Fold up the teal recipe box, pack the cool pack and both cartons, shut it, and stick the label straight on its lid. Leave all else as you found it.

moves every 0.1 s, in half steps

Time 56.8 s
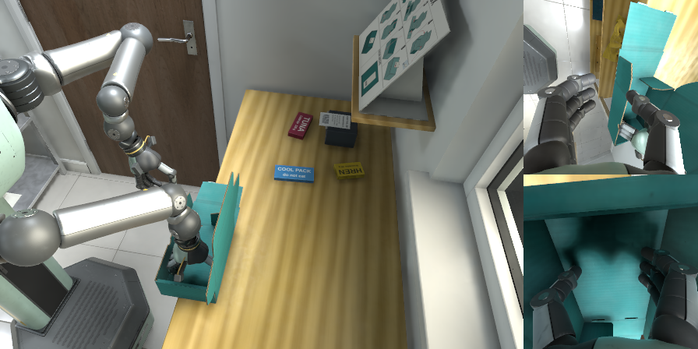C549 R458751372499600500401499516088t500446645i523551647m500552647r477551647e399649335 L430727427536592487592463488046t500532645i523470646m500469646r477469647e408652506

Rm500502500
hold
L499500499
Ri500503501 L499516499e499496501
Rt500501501r500503501 L500540500e500498503
L504562499e497508500
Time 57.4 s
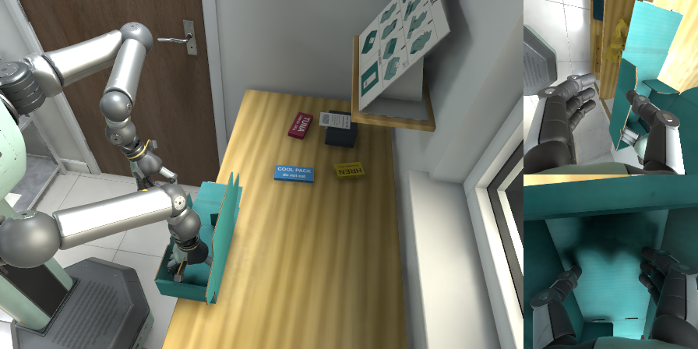C549 R458751372500600500401499516088t500446645i523552647m500552646r477552647e399649335 L430733427536592487592462488046t500532645i523470646m500469646r477469647e409652506

L507578499e497526503
L513584499501500501500e500534500
Ri500503500m500499500 L520580497501502504500e500536497
R492522494r500503500 L538550490501502507500
L554522486504502510500
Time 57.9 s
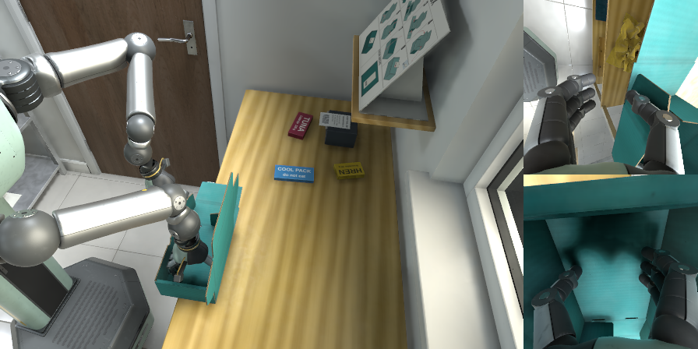C549 R458751372500600500401500516089t500447645i523552647m500553647r477552647e399649335 L437751426532594489593467487046t500532645i523470646m500469646r477469647e410658504

L559500472507500516500
L554494457511500520500
L537492443511500520500
Rm500499500 L518492433510500518500e554484412
Ri500503500 L494492435506500514500e544468416
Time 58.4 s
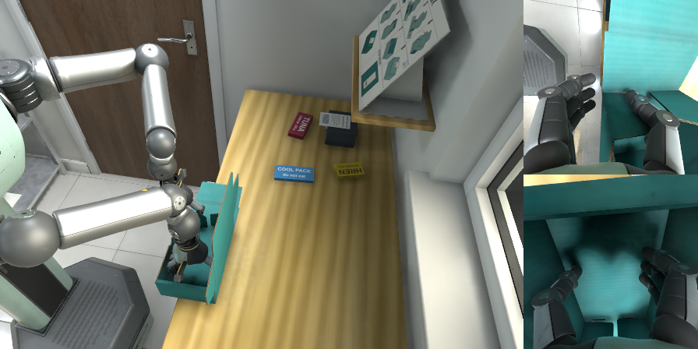C549 R458751372500600500401500516089t500447645i523552647m500553646r477552647e399648334 L447750413516599496597483485045t500532645i523470646m500469646r477469647e423656485

Re500518500 L474494441503502508500e532462428
Rm500498500 L462496451503502506500e524472445
L457498461501500504500
L470500476
L486500489
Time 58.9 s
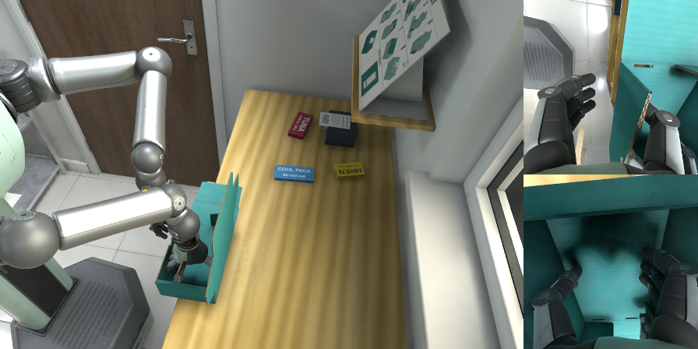C549 R458751372500600500401500516088t500447645i523552646m500552646r477552646e399649334 L438750403512599498598487484046t500533645i523470646m500469646r477469647e428651472

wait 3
Rt500499500m500498501 Lt500498499
hold
L501502499
Lt500498500
L499500499
hold
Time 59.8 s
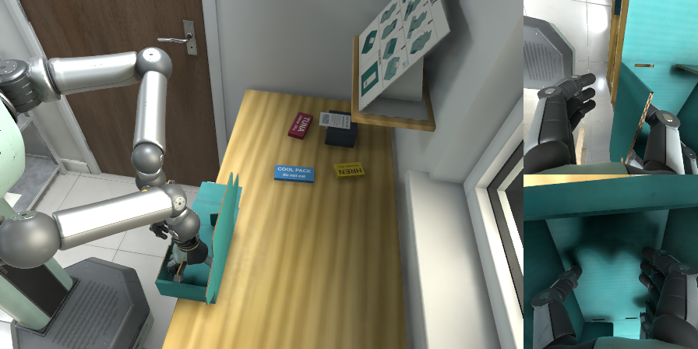C549 R458751372500600500401500516088t500447645i523552646m500552647r477552647e399649334 L438750403512599498598487484045t500532645i523470646m500469646r477469647e428651472

L499498499
Rm500498501e500516500 L500480500500500497500e500476500
L503456503500500494500e499452501
Rt500499500 L504432504499500493500e493444513
L504422507499500493500e489434511
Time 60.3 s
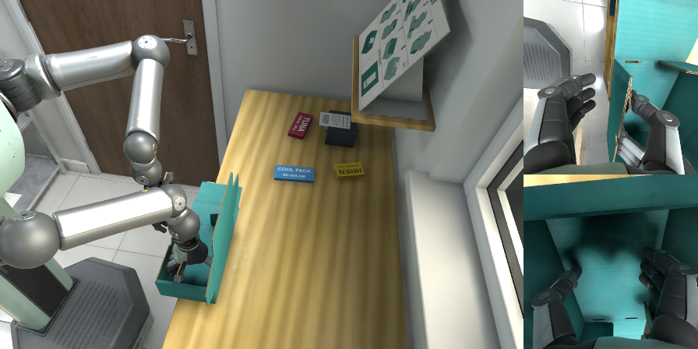C549 R457751372500600500401500516088t500446645i523553647m500552647r477552647e399649334 L439740404516599497597483484045t500532645i523470646m500469646r477469647e428643473

Ri500502501 L503428525497506489500e477440537
Ri500501500 L499440550496516484500e463470576
L495470576494526480500t500501500e447512610
L495500596494532475500t500501500e421534642
L492522599496534473500
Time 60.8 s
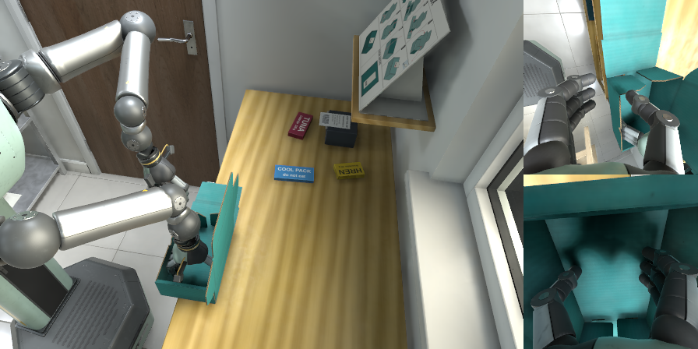C549 R457751372500600500401499516088t500446645i523553647m500552647r477552647e399649334 L439730420530595488589468469045t500532645i523470646m500469646r477469647e415638497

Rm500498500 L490538586497532472500
L492548574497528472500
L493552569500526472500
Ri500500501 L495552565500524472500
L494552562500524472500
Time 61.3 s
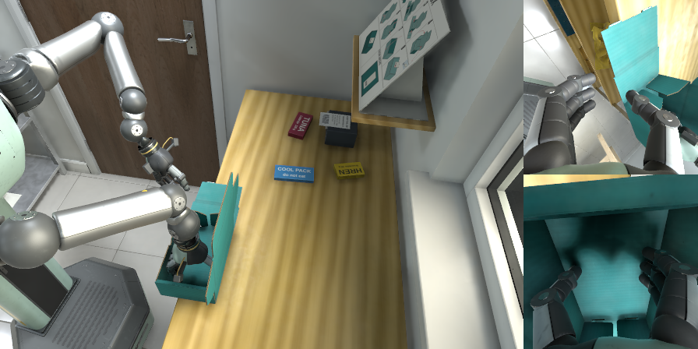C549 R457751372500600500401500516088t500446645i523553647m500552646r477552646e399649334 L437744442550583475565445448045t500532645i523470646m500469646r477469647e382653526

L497546557500520475500
Rt500501500m500499501 L499536547500516477500
L500522528500512486500
Ri500499500 L501508510
hold
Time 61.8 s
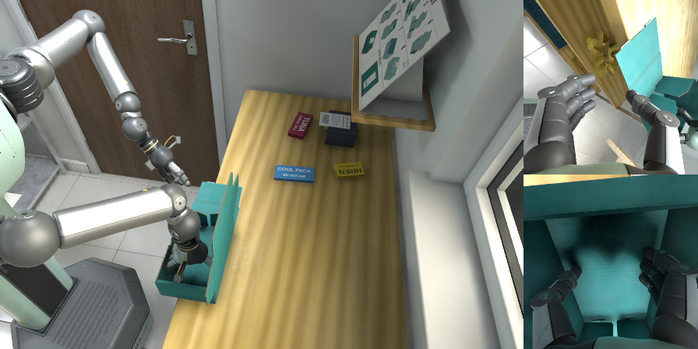C549 R457751372499600500401499516088t500446645i523553647m500552647r477552647e400649335 L437750451557576470552438441045t500532645i523470646m500469646r477469647e365655531

hold
L499504499500500497500
L501528501501504493500e527500496
Rt500501501 L508554506503508486500e548508486
L516576510506512480500e565526477
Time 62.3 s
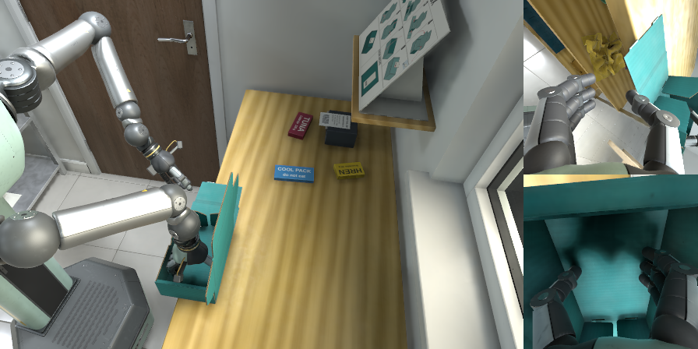C549 R457751372499600501401499516088t500446645i523553646m500552647r477552647e399649334 L439759452561572468545435438045t500532645i523470646m500469646r477469647e370655530

L524578510506512477500e566544470
Rm500500501 L538552501504508484500e551540474
Ri500498500 L549512493501502493500
L541466490
Rt500501500 L521434493499500499500
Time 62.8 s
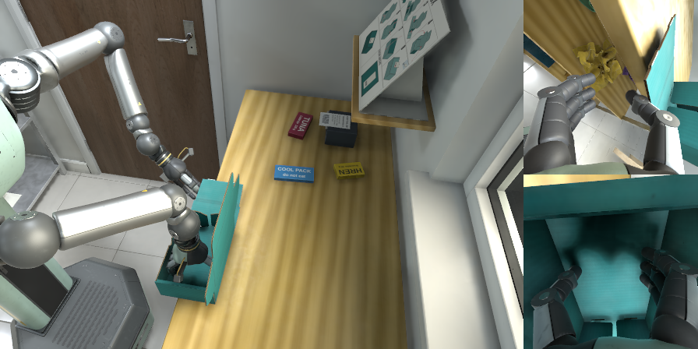C549 R457751371500600500401500516089t500446645i523552646m500552647r477553647e399649334 L448765452566567467535433435045t500532645i523470646m500469646r477469647e380661526

L507420490499504499500
L501422484500510497500
Rt500502501i500499501r500499501 L501424473501514496500
L504426465503518497500
Rt500503501 L507430456506524497500
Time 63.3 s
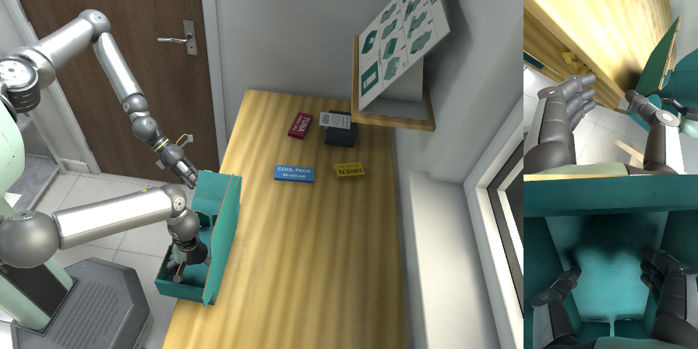C549 R457751371500600500401500516090t500445645i523551647m500553647r477555647e399649334 L449743446564565460525433430044t500531645i523470646m500469646r477469647e370654530

Rr500497500 L510436450507528496500
Ri500500501 L515444439510530499500
Rt500503500m500498500r500496500 L521452433514530500500t500502500
Rt500503500 L521460428516532501500
L520466426518532504500t500503501
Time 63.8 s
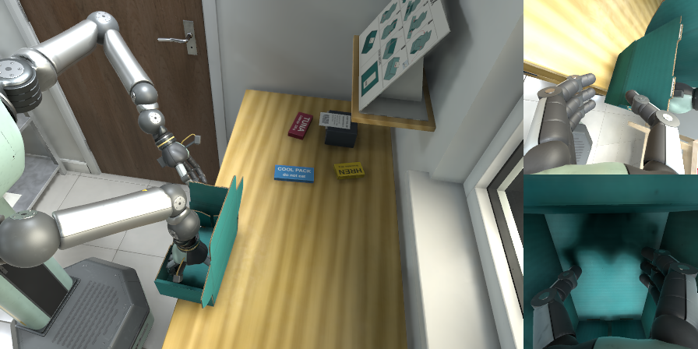C549 R457751371500600500401500516089t500446645i523552647m500552647r477553646e399649334 L454730429552570451502441419045t500532645i523470646m500469646r477469647e378654527

Ri500499500 L522476424524532504500e597502453
L522486421528532506500e612496433
L520502426538526510500e627484409
Rr500497500 L515520433548520514500e635482384
Rt500503501r500497501 L513534445555512515500e634474357
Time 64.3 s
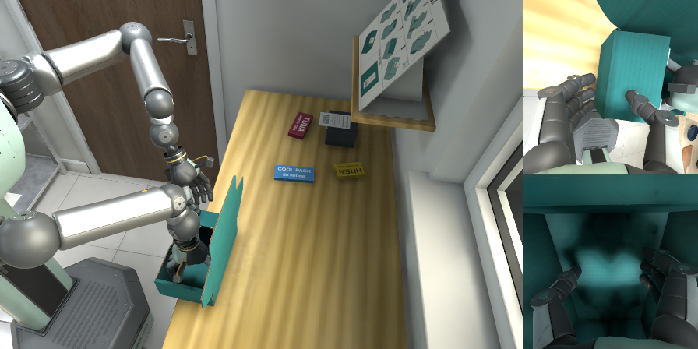C549 R457751371500600500401500516089t500446645i523552646m500552646r477553646e399649334 L459730411534588467485470406044t500531645i523470646m500469646r477469647e408652507

Re500510503 L507546459558506515500e614470343
Rt500504501 L503550475555502513500e587474347
Ri500499501 L500552486548500508500t500502500e562472358
Rr500496501 L500550494537500506500e539474387
Rm500497501 L500542500527500504500e524486414
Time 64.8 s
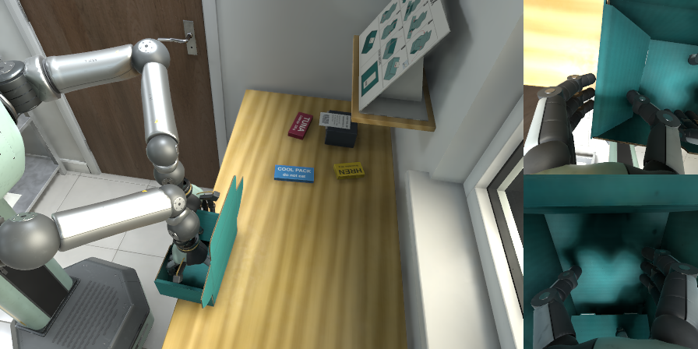C549 R457751371500600500401500516089t500446645i523552647m500552646r477553646e399649334 L460742407525597505484510402047t500534645i523470646m500469646r477469647e429644470

Rt500504500 L499526501e513494448
L499512501e504500482
Lt500499500e501504496
hold
Rr500495501
L500502497t500500499i500501500m500501500r500502500
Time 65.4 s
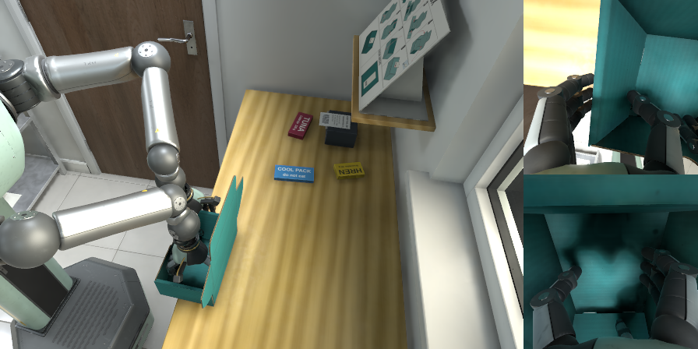C549 R457751371499600500401499516089t500446645i523552647m500552647r477553646e399649335 L460745408525597509484513402047t500534645i523470646m500469646r477469647e430643465

Rm500497501 L504508501501502499500t500500499i500505500m500505500r500506500
L508512503501504499500t500501500
L511516503501506501500i500505500m500505500r500506499
Rt500505501 L513516504501506501500i500504500m500505500r500506499
L513514504500506500500i500504500m500504500r500505500
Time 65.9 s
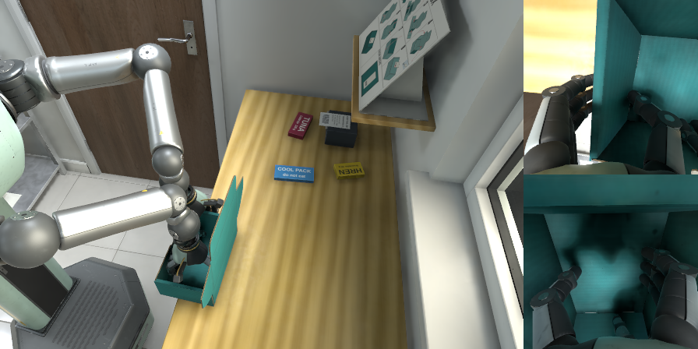C549 R457751371499600500401499516089t500446645i523552647m500552647r477552647e399649335 L462748408524597509480514403042t500535645i523475646m500475646r477477646e430644465

Rr500495501 L510512504i500504500m500504500r500504500
L507508501501502499500i500504500m500504500r500504500
L503504500500502500500i500504500m500504500r500505500
L500500500493500501500i500504500m500504500
L500498503486500503500i500504500m500504500r500504500
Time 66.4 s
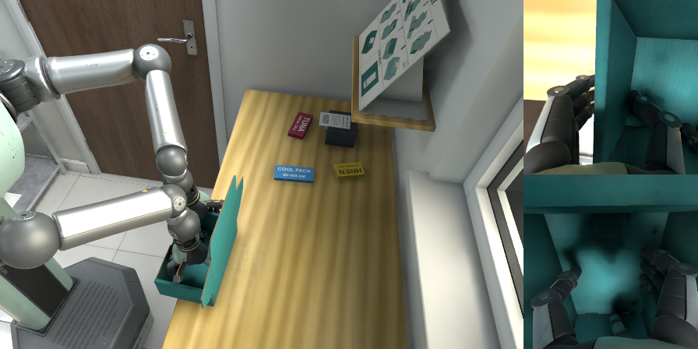C549 R457751371499600500401499516089t500446645i523552647m500552647r477552647e399649335 L463750409525597507478513403037t500535645i523480646m500480646r477483646e430645467

L500500503483500503500i500504500m500504500r500505500
Rr500494501 L500500503483500503500t500499500i500504500m500504500
Rt500506501i500500499 L501498501484500504500t500499500i500504500m500504500r500505500
Ri500500499 L501498501484500504500t500499500i500504500m500504500r500499500
L501498501483500503500t500499500i500504500m500504500r500499500
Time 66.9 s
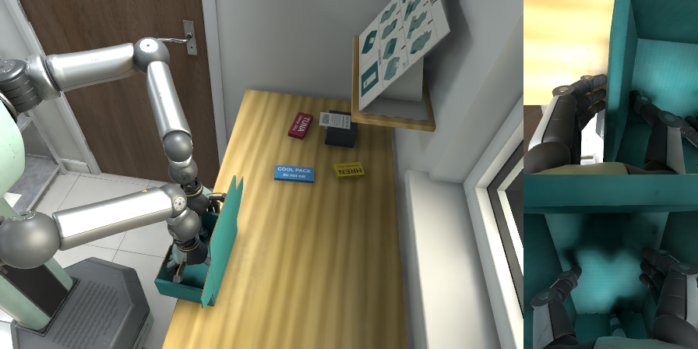C549 R457751371500600500401500516089t500446645i523552646m500552647r477553647e399649334 L463749410521597493478498403033t500537645i523486646m500486646r477486647e426647478

Ri500500501 L500498500483500503500i500505500m500505500
Ri500500501 L500498500483500503500t500490498i500504498m500504498r500507498
L500498500483500503500t500479495i500508496m500508496r500512496
Rm500496500 L500498500483500506500t500471491i500512494m500512494r500515494
L500496500484500504500t500477493m500512495r500514494
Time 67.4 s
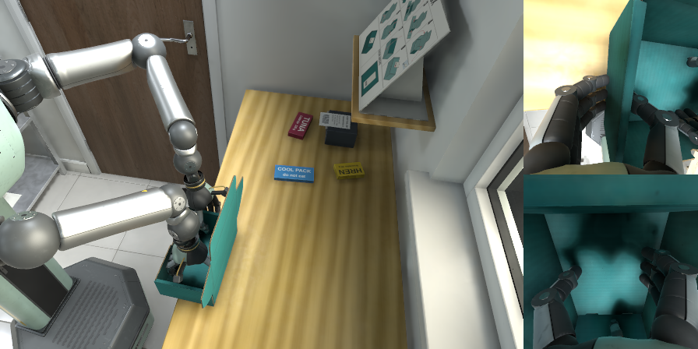C549 R457751371500600500401500516089t500446645i523552647m500552647r477553647e400649334 L463750410518596476479480404022t500528644i523490645m500489646r477488646e422650488

L500496497490500501500t500478492i500514494m500516494r500518493
Lt500480493i500514495m500516494r500518493
Rr500493500 Li500514495m500516494r500519493
Lt500485494i500513495m500515494r500518493
Rt500506500m500498501 L497492492497502500500t500486495i500513495m500515494r500518493
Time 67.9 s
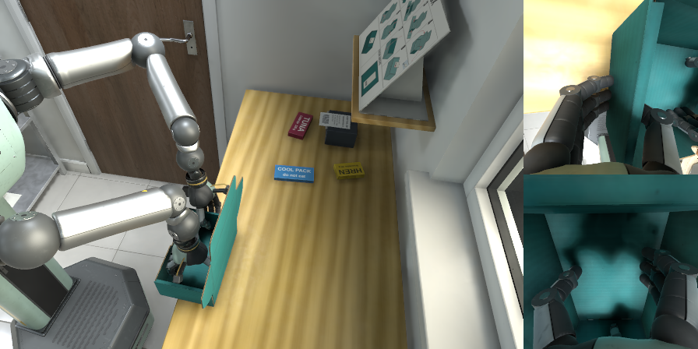C549 R457751371500600500401500516088t500446645i523552647m500551646r477552646e400649334 L464750411517595473479477405005t500518642i523496644m500495645r477494646e420651490

Rr500493501
L499492490
Ri500499500 Lr500517492
hold
Rt500504501
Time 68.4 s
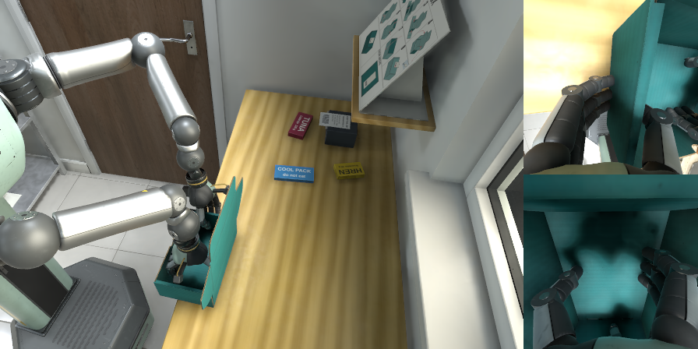C549 R457751371500600500401500515087t500448645i523553647m500552646r477550646e399649334 L464750411516595473478476405005t500519643i523497645m500496645r477495646e420651491

Ri500499500
Rt500502501
Rr500497502
R492518494499502499500r500498502 L499492487
R491514483499504499500t500502501 L501492476499504499500
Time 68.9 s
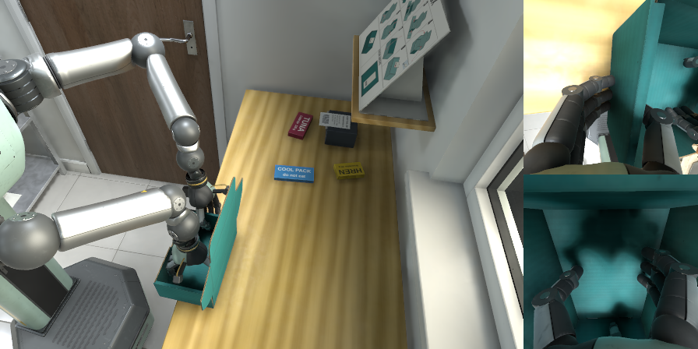C549 R457751371500600500401500515087t500448645i523552646m500552647r477549647e399649333 L464750411516595472478476405005t500519643i523497645m500496645r477495646e420651490

R489512466499508499500t500501500r500499501 L503492458499508499500
R487512453499510499500m500497500r500500501 L506492443500510500500
R486512452499510499500 L504492442499510501500
R487512462499508499500t500500501r500501501 L503492452497508500500
R490512476499506499500t500500501m500499500 L501492467
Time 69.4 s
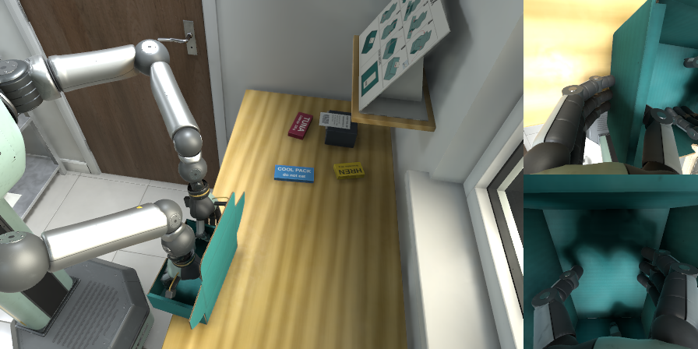C549 R455751360500600500403500523085t500448645i523552646m500550647r477549647e399647322 L465750399514595471471476407005t500519643i523498645m500496645r477495646e425651481

Rt500499500r500502500 L500492483499502499500
Rr500503500
hold
Rt500498500m500501500r500504501
B502502500
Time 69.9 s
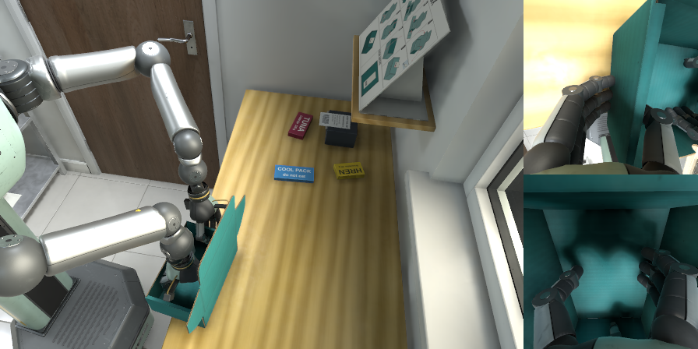C549 R455751359500600500403500524085t500448645i523552646m500550647r477549647e399647321 L465750398514595471470476408005t500519643i523498645m500496645r477495646e425651480

Rt500497500r500505501 Lm500513493r500517491 B509506502
Rm500501500r500505500 B519512504
Rm500501500r500504500 B529519506
Rt500497500 Li500508496 B538525508
B543528509
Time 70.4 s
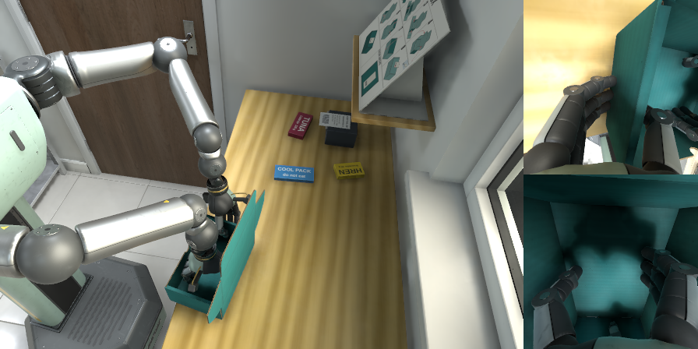C549 R472751367500600501403500523088t500447645i523552646m500553646r477554647e413648327 L481750405515595471471476407005t500520643i523500644m500497645r477495646e438651486

B547530509
L496492499 B549532510
Rt500497499r500499500 B548532510
B545530509
Rr500498501 B541527508
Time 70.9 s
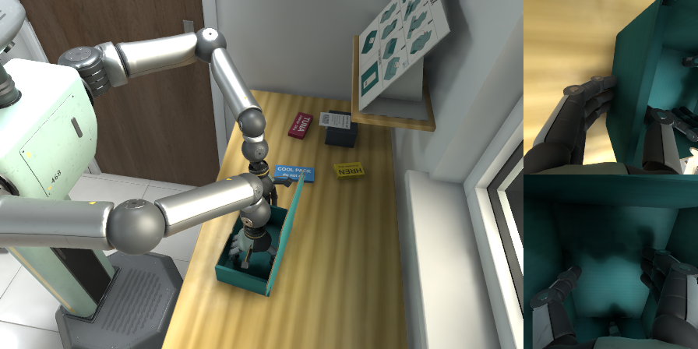C549 R502751382499600500402499519089t500446644i523552646m500553646r477554646e445647340 L510750421516595472474476406005t500520643i523500644m500497645r477495646e464651500

Rm500498501 B534523507
Rr500497501 B527518506
Rt500498501 Li500506497m500512494r500518490 B517511504
Rr500496501 B508505502
Rt500499501
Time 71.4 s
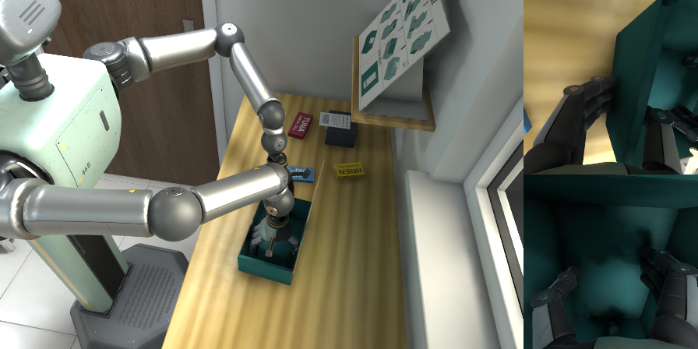C549 R514751389499600500402499518090t500445645i523552646m500552647r477554647e460647347 L522750428516595472476476406005t500520643i523500644m500497645r477495646e476651507

Rr500495501
R496512499499500499500m500498500
hold
Rt500501500
R497512500t500502500
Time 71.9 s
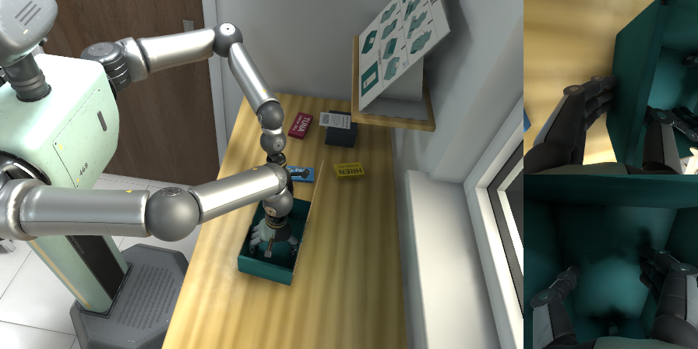C549 R514751389499600500402499517090t500444645i523552646m500552646r477553647e460647347 L521750428516595472476476406005t500520643i523500644m500498645r477495646e476651507

Rr500495500
hold
Rt500503501m500499501
R499498499500500500500r500494501 L499498499500500500500t500487495i500505498m500510495r500515492
L497498494507502499500t500495498i500502499m500504498r500506497
Rr500497500 L496496490514502497500t500500499i500499500m500499500r500499500
Rt500502500r500501500 L491494486516502496500t500501500
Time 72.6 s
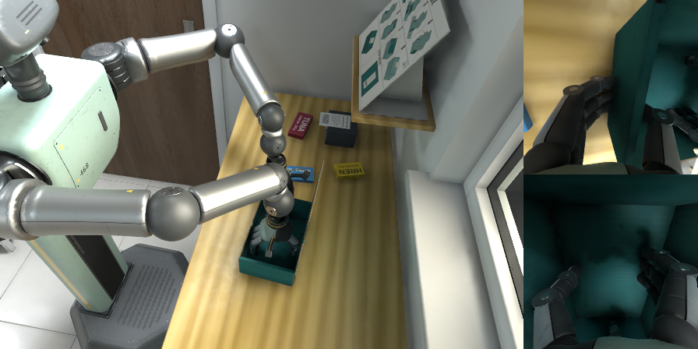C549 R514751388499600500402499518088t500446645i523552646m500551647r477549647e460647347 L522750427517595475474480405006t500521643i523499645m500497645r477496646e477650504

L491494486516504496500m500499500r500499500
Rr500502500 L491494486516504496500t500501500i500500499r500499500
Rm500500499r500502500 L491494489516504496500t500503500i500499499m500498499r500497500
Rr500502500 L493496493511502497500t500507501i500493500m500492500r500491500
Rt500500499r500502500 Lt500511501i500484500m500484500r500485500
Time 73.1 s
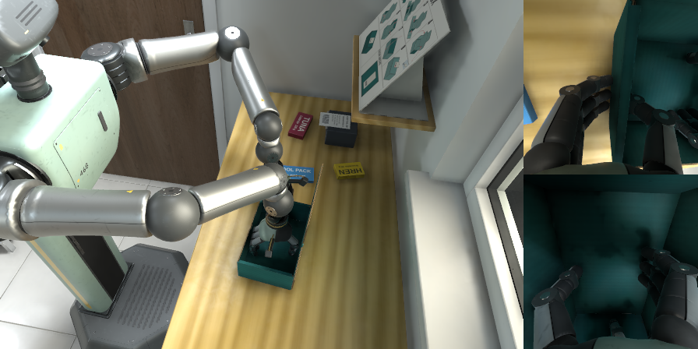C549 R514751388499600500402499517086t500448645i523552646m500551647r477551647e460647347 L521748424520597488471495405014t500524643i523494645m500493645r477491646e481647495

Rt500499500m500501500 Lt500510501i500481501m500482501r500483500
Lt500507501i500485501r500488500
Rt500499500 L497500500t500503501
Rt500499500r500502500 Lt500500501
hold
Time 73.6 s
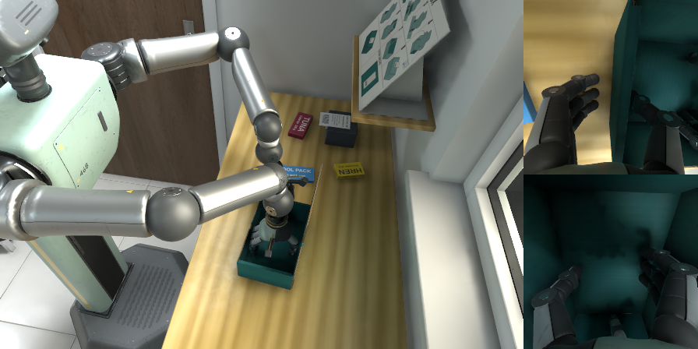C549 R514751389499600500402499517088t500447645i523552646m500552647r477552647e460647347 L521748424520597489471495404040t500533645i523475646m500475646r477474646e481647495

Lt500498500m500499500
Lt500497500
Rr500499500 L494498500t500497500
Lt500496500
hold
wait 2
